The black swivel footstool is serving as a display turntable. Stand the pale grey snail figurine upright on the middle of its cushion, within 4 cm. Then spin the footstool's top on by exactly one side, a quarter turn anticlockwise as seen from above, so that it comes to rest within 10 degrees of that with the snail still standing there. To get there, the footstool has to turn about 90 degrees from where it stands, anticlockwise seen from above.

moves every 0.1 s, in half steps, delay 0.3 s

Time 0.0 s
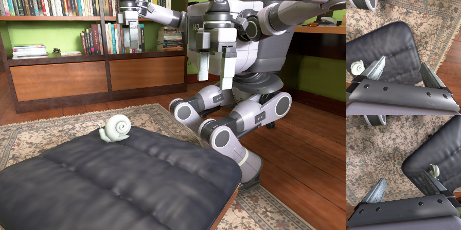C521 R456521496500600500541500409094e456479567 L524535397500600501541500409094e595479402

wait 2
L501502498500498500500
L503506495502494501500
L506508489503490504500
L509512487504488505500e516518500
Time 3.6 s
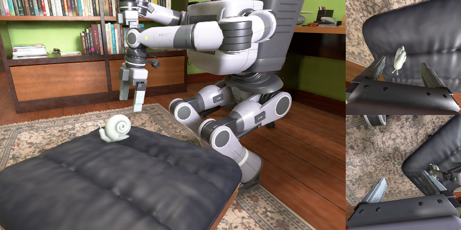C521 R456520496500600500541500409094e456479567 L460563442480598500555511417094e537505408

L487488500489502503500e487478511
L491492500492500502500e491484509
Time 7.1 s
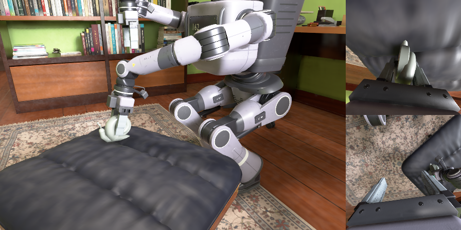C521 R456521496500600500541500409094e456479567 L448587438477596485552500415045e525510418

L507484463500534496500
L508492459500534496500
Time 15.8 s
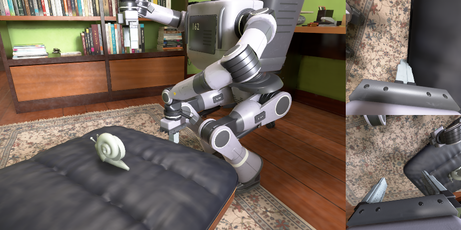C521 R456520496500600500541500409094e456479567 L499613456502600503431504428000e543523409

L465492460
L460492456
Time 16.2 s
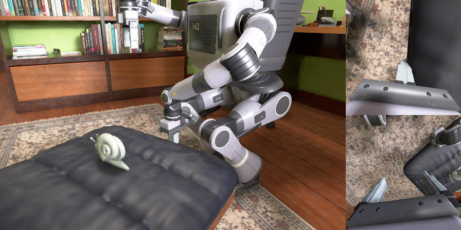C521 R456520496500600500541500409094e456479567 L499613456504600504431506428000e542522409

hold
hold
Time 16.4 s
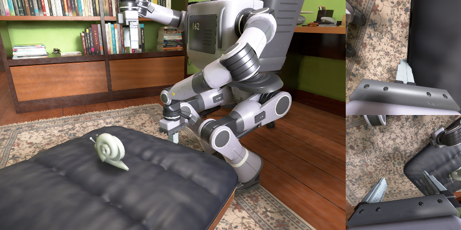C521 R456521496500600500541500409094e456479567 L498613455504600504431506428000e542522409

hold
hold
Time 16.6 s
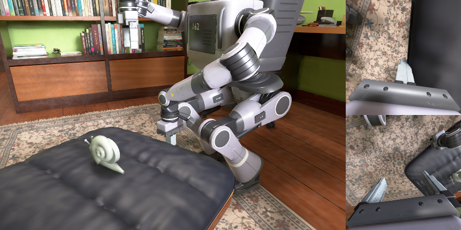C521 R456521496500600500541500409094e456479567 L496614452503600503431504428000e542522409

hold
hold
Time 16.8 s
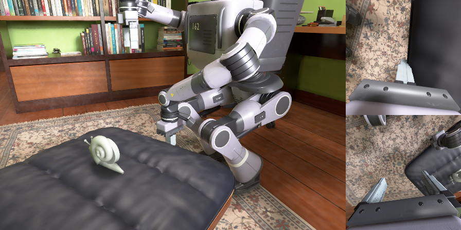C521 R456521496500600500541500409094e456479567 L496614452503600503431504428000e542522409

hold
hold
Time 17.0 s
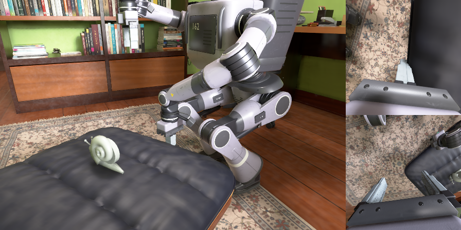C521 R456520496500600500541500409094e456479567 L496614452503600503430504428000e542522409

L484488483
L496478498
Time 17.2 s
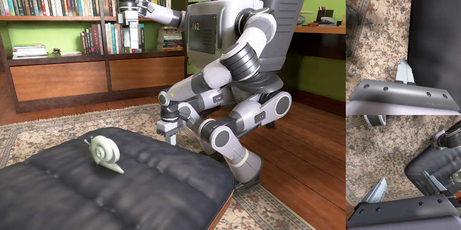C521 R456520496500600500541500409094e456479567 L496614452502600503430504428000e542522409

L509460512
L512428516
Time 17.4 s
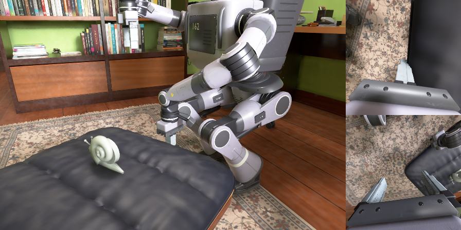C521 R456520496500600500541500409094e456479567 L496614452502600503430504428000e542522409

L510410507
L503402486500494500500
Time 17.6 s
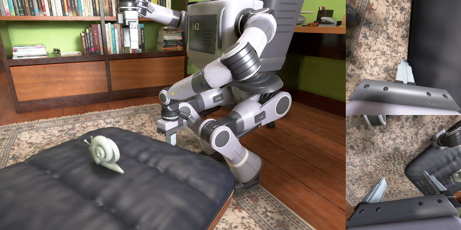C521 R456520496500600500541500409094e456479567 L496611452500600501431501428000e543522409

L504412463500486500500e534450475
L507444433500476500500e548460474
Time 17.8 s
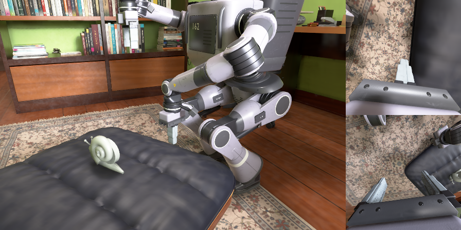C521 R456521496500600500541500409094e456479567 L498603454500600500430500428000e544519407

L511476408501468498500
L512496397501464498500
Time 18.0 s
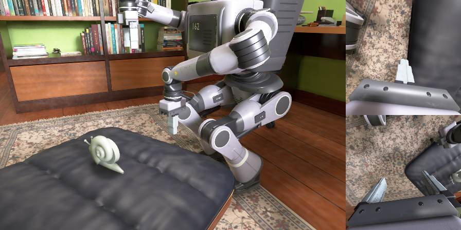C521 R456521496500600500541500409094e456479567 L498591450499600500434500425000e548511403

L509500396500462500500
L509502396500462500500
